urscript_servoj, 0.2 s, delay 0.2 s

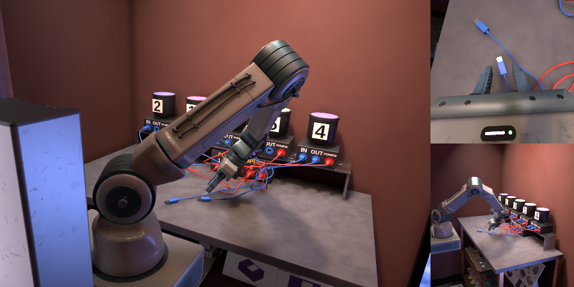R joints 58 48 55 115 -7 49 -108, 465 -5 58, -15 55 -82, 97 26 0, 35. Torso joints 511. Base. Camera -385 -375 502, 88 37 -30, 41 -91 6
servoj([1.0080, 0.8355, 0.9526, 2.0042, -0.1279, 0.8574, -1.8935])
rq_move(175)
set_torso([0.511])
set_base([0.000, 0.000, 0.0000])

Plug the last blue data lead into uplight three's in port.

servoj([0.9608, 0.9071, 0.8911, 2.0239, -0.1726, 0.7643, -1.8928])
set_base([0.000, 0.000, 0.0004])
